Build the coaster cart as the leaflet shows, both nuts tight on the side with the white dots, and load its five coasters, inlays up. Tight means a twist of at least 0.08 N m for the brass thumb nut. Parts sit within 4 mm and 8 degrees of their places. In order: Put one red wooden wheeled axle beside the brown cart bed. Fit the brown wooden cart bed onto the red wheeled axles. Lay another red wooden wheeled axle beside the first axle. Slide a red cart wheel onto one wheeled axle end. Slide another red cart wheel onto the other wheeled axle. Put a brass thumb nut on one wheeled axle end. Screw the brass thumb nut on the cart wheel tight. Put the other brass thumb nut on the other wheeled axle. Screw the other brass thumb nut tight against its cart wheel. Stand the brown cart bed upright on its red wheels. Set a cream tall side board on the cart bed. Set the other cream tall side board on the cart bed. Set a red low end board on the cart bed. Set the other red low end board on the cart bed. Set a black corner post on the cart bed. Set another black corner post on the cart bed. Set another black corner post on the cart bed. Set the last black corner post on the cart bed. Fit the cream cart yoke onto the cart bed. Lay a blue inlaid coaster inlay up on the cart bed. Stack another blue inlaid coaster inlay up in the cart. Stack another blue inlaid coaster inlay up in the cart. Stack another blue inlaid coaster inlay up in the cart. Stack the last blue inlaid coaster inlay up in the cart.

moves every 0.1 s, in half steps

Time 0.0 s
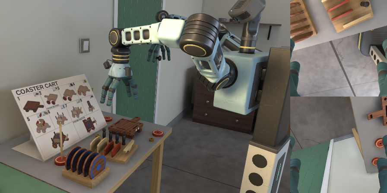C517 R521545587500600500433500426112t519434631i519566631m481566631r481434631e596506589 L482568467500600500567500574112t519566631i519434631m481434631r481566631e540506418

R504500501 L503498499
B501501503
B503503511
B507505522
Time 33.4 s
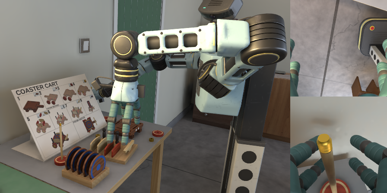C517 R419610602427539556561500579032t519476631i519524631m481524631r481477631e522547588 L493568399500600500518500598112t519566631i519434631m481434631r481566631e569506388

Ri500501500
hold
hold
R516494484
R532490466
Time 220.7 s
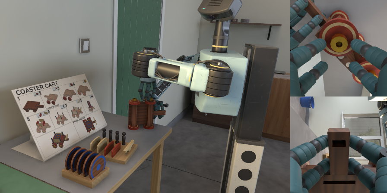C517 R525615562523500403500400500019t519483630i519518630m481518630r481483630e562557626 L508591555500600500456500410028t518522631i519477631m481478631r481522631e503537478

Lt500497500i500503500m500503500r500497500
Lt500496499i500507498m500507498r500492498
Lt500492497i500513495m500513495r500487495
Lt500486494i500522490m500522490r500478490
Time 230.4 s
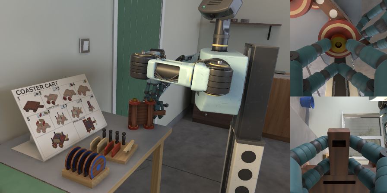C517 R525615562523500403500400500019t518483630i519518630m481518630r481483630e561557625 L516592550500600500561500579016t518516631i519483631m481494627r481505627e501538475

L490500486500596500500t500496499i500507498m500503499r500497499
Lt500501500i500499500m500499500r500501500
Lt500503500i500497500m500497500r500503500
Lt500505500i500495500m500495500r500505500
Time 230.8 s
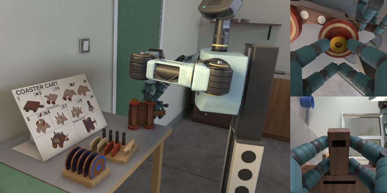C517 R525615562523500403500400500019t518483630i519518630m481518630r481483630e561557625 L514592549500600500588500547021t518518631i519481631m481492627r481507627e501538473

Lt500508500i500492500m500488502r500513502
L501498498500500500500t500506500i500494500m500487503r500514503
Lt500503500i500497500m500489503r500512503
Lm500493502
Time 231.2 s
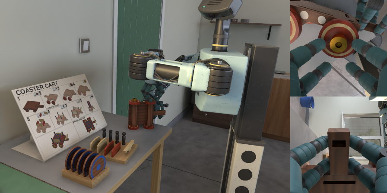C517 R525615562523500403500400500019t518483630i519518630m481518630r481483630e561557625 L514592549500600500588500547034t518525631i519475631m481482629r481518629e501538473

Li500501500m500495501r500504501
hold
L502498497500498500500
Lr500501500
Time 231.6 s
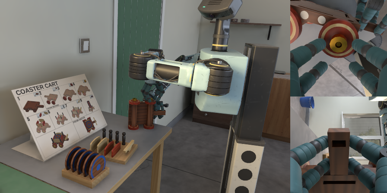C517 R525615562523500403500400500019t518483630i519518630m481518630r481483630e561557625 L514592549500600500588500547033t518525631i519475631m481476631r481523631e501538473

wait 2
L502500497
L502504497t500495500i500505500m500504500r500496500
hold
Lt500495500i500505500r500496500
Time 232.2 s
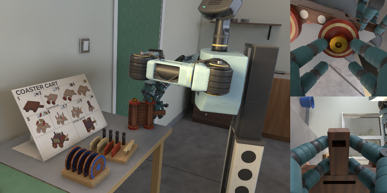C517 R525615562523500403500400500019t518483630i519518630m481518630r481483630e561557625 L514592549500600500588500548027t518521631i519479631m481478631r481522631e500538473

Lt500495500i500505500m500504500r500496500
Lt500495500i500505500m500504500r500496500
Lt500495500i500505500r500496500
L501500498500502500500t500501500i500501500m500504501r500496501
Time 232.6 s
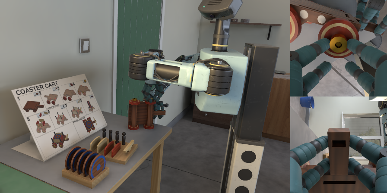C517 R525615562523500403500400500019t518483630i519518630m481518630r481483630e561557625 L514592549500600500588500548020t518518632i519482632m481482631r481517631e500538473

L501504496500510500500i500500499m500504500r500496500
L499508494500524500500t500501499m500504500r500496500
L494510494500552500500m500505500r500495500
L488508492500576500500m500505500r500495500
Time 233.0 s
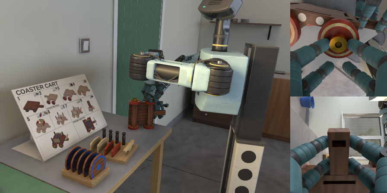C517 R525615562523500403500400500019t518483630i519518630m481518630r481483630e561557625 L514592548500600500593500536021t518518630i519481631m481487631r481513631e500538473

L486508493500590500500i500499500m500505500r500495500
L485508497500592500500t500502501m500505500r500495500
L487508498498588499500m500505500r500495500
L488508499497578501500i500498501m500505500r500496500
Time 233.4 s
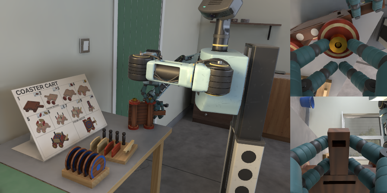C517 R525615562523500403500400500019t518483630i519518630m481518630r481483630e561557625 L511592548500600501599500484021t519518630i519481630m481492631r481507631e500539472

L491508499497554501500t500496499i500507498m500508496r500492496
L497508498499528502500t500485494i500524490m500523486r500477486
Lt500475487i500537478m500535472r500465472
Lt500474486i500539475m500536469r500463468
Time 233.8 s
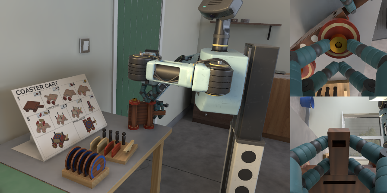C517 R525615562523500403500400500019t518483630i519518630m481518630r481483630e561557625 L510593548500600501592500462016t519516629i519484629m481495630r481505630e500539472

Lm500536470r500463469
L501504498
L503500499
L503496499t500481491i500530484m500529479r500471479
L503494499t500493497i500511496m500511494r500489494
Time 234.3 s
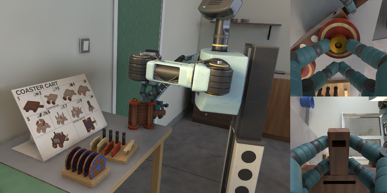C517 R525615562523500403500400500019t518483630i519518630m481518630r481483630e561557625 L510593548500600500592500461015t519515629i519484629m481495630r481505630e500539472

Lt500501500i500499500m500499500r500501500
Lt500503500i500497500m500497500r500503500
Rt500526487r500540472 Lt500505500i500496500m500495500r500505500
Lt500508501i500493500m500486500r500514500
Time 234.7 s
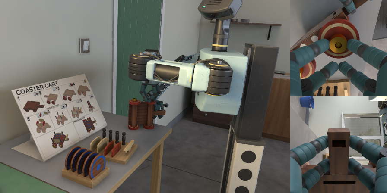C517 R525615562523500403500400500019t518483630i519518630m481518630r481483630e561557625 L510592549500600500592500461022t519519629i519480630m481492630r481508630e500538472

Li500494501r500514501
Lt500501502i500498501m500489501
Li500501501
L501498498r500503500
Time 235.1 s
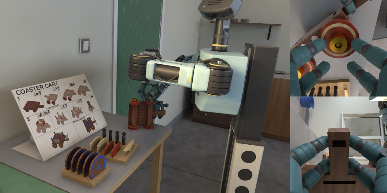C517 R525615562523500403500400500019t518483630i519518630m481518630r481483630e561557625 L510592549500600500592500461031t519523631i519476631m481479631r481521631e500538472

L501496498t500495500i500504500m500504500r500495500
Lt500495500i500504500m500505500
Lt500495500i500504500m500505500
L502498497t500495500i500504500m500505500r500495500
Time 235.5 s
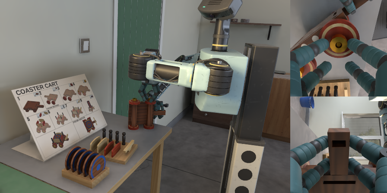C517 R525615562523500403500400500019t518483630i519518630m481518630r481483630e561557625 L510592549500600500592500461022t519518631i519480631m481483631r481517631e500538473

Lt499500500i500504500m500505500r500495500
Li500501500m500505500r500495500
Lt500501500i500499500m500505500r500495500
Lm500505500r500495500
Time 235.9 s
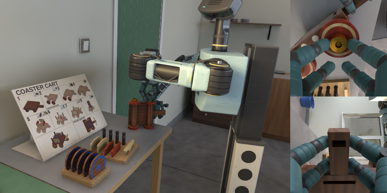C517 R525615562523500403500400500019t518483630i519518630m481518630r481483630e561557625 L510592549500600500592500461021t518518631i519481631m481488631r481512631e500538472

Lm500505500r500495500
Lm500505500r500495500
Lm500505500r500495500
Lt500488495i500517494m500515492r500485492
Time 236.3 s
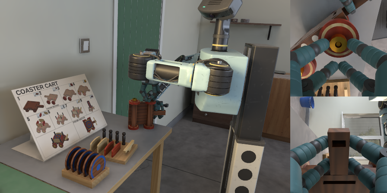C517 R525615562523500403500400500019t518483630i519518630m481518630r481483630e561557625 L510592549500600500592500461022t519518631i519480631m481493631r481507632e500538472

Lt500494500i500505500m500503500r500497500
Lt500497499i500504499m500506497r500494497
Lt500486494i500521491m500522488r500478487
Lt500476487i500536479m500535474r500464473
Lt500472484i500541472m500539467r500460466
Lr500461467
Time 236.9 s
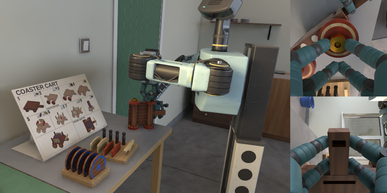C517 R525615562523500403500400500019t518483630i519518630m481518630r481483630e561557625 L510592549500600500592500461015t519514630i519483631m481495631r481504631e500538472

Lm500539467
L501498498500502500500t500474485
L499502497500506500500
L499504497500516500500
L497506498500534500500
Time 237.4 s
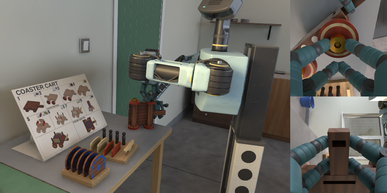C517 R525615562523500403500400500019t518483630i519518630m481518630r481483630e561557625 L510592549500600500591500458015t519514630i519483630m481495631r481504631e500538473

L493506500500550500500
L491506503500562500500
L492504504500560500500
L495504504500542500500
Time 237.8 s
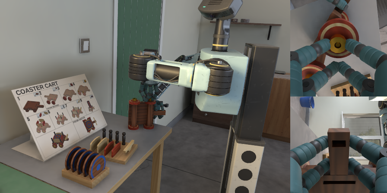C517 R525615562523500403500400500019t518483630i519518630m481518630r481483630e561557625 L509592549500600501570500429015t519514630i519483630m481495631r481504631e500539473

L497504501
hold
hold
L501504498499502502500
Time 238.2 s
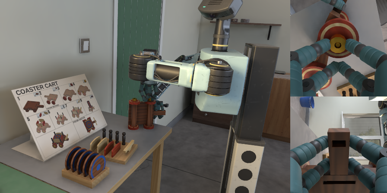C517 R525615562523500403500400500019t518483630i519518630m481518630r481483630e561557625 L508592550500600501566500425015t519514630i519483630m481495631r481504631e500539473

L499506497499508502500
L498506499499518502500
L496506502500534500500
L497506505500544500500
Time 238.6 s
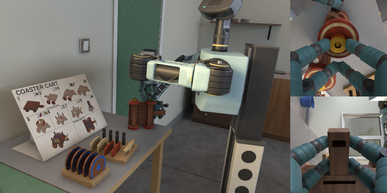C517 R525615562523500403500400500019t518483630i519518630m481518630r481483630e561557625 L508592550500600501556501417015t519514630i519483630m481495631r481504631e500539473

L498506503500536500500
hold
hold
L501506498499502502500
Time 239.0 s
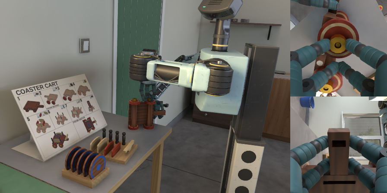C517 R525615562523500403500400500019t518483630i519518630m481518630r481483630e561557625 L508592551501600501546501411015t519515630i519483630m481495631r481504631e501539474

hold
L501506498499504502500
L499506502499520502500
L498506503499538502500
L498506506499550502500
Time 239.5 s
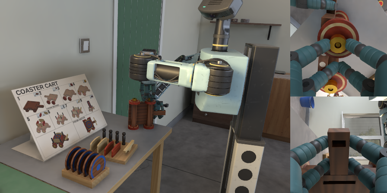C517 R525615562523500403500400500019t518483630i519518630m481518630r481483630e561557625 L507592551500600501537501407015t519515630i519483630m481495631r481504631e501539474

L498506506499550502500
L499506504499536502500
hold
hold
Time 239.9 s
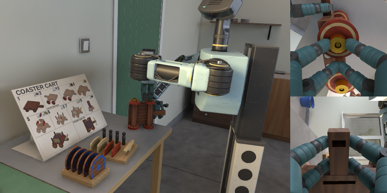C517 R525615562523500403500400500019t518483630i519518630m481518630r481483630e561557625 L507592552501600500515500401015t519515630i519483630m481495631r481504631e501539475

hold
hold
L503500499t499474486i501540472
L503496499t499480490i501532481m500531477r500468477
L503494499t500493497i500512495m500512494r500488494
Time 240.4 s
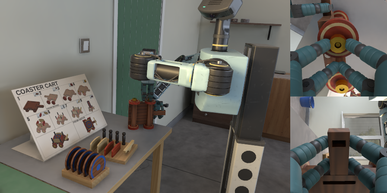C517 R525615562523500403500400500019t518483630i519518630m481518630r481483630e561557625 L507592552500600500515500401015t519515630i519483630m481495631r481504631e501539476

L503496499t500501500i500499500m500499500r500501500
Lt500503500i500497500m500497500r500503500
Lt500504500i500495500m500495500r500505500
Lt500509500i500490500m500485499r500516499
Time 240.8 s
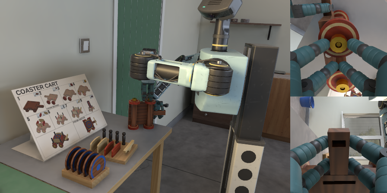C517 R525615562523500403500400500019t518483630i519518630m481518630r481483630e561557625 L507592552500600500514500401022t519519630i519480630m481492631r481508631e502538476

Lt500510501i500493501m500485500r500515500
Lt499504501i500499501
L502500497500492500500t499498501
L505498489500454500500i500503500
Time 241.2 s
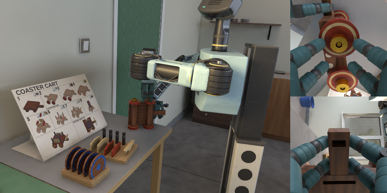C517 R525615562523500403500400500019t518483630i519518630m481518630r481483630e561557625 L507592552500600500515500401034t519525631i519475631m481478631r481522631e502538476

L507498483500408500500
L512498479500374500500
L516500479500360500500e494504487
L518500483500362500500e495510489
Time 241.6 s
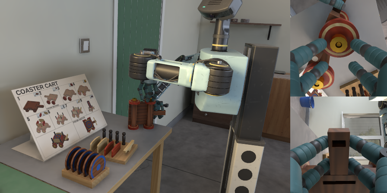C517 R525615562523500403500400500019t518483630i519518630m481518630r481483630e561557625 L509592550500600500571500430030t518523631i519477631m481477631r481523631e501538473

L521498487500372500500t500495500i500505500m500505500r500495500e497508493
L513498492500412500500e499500497
L509500494500454500500t500494500i500505500m500505500r500495500
Lt500494500i500505500m500505500r500495500
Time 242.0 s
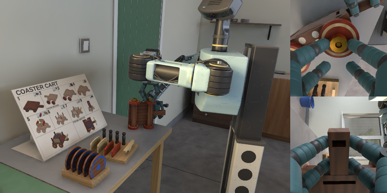C517 R525615562523500403500400500019t518483630i519518630m481518630r481483630e562557625 L511592548500600500598500479022t518519631i519480631m481480631r481519631e500539473

Lt500499500i500505500m500505500r500495500
Li500501500m500505500r500495500
Li500500499m500505500r500495500
Lm500505500r500495500
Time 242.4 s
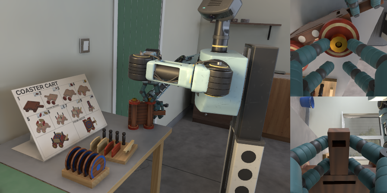C517 R525615562523500403500400500019t518483630i519518630m481518630r481483630e562557626 L511592548500600500598500482021t518518632i519481632m481487631r481513631e500539472

Lm500505500r500495500
Lm500505500r500495500
L501498498m500505500r500495500
Lm500505500r500495500
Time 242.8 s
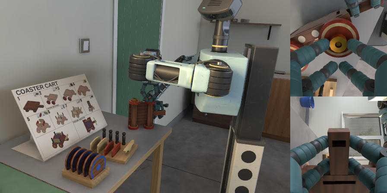C517 R525615562523500403500400500019t518483630i519518630m481518630r481483630e562557626 L511592548500600500598500482021t518518632i519481631m481492631r481508631e500539473

Lt500488495i500516494m500515492r500485492
Lt500477489i500531484m500529480r500471480
Lt500470483i500541473m500537468r500462467
hold
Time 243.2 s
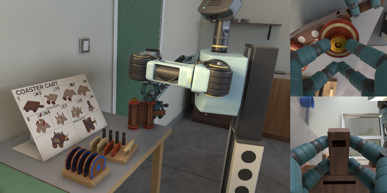C517 R525615562523500403500400500019t518483630i519518630m481518630r481483630e562557626 L511592548500600500598500482016t518515630i519483630m481495630r481505630e500539473

Lr500464469
L501500496t501473485
L501502496502504501500
L499506494502514501500
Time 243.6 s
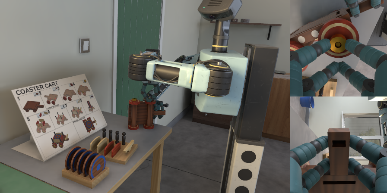C517 R525615562523500403500400500019t518483630i519518630m481518630r481483630e562557626 L511592548500600500598500481015t519515630i519483630m481495630r481504630e500539472

L495508497500532500500
L491508499500548500500
L490506501500558500500
L491506503500562500500
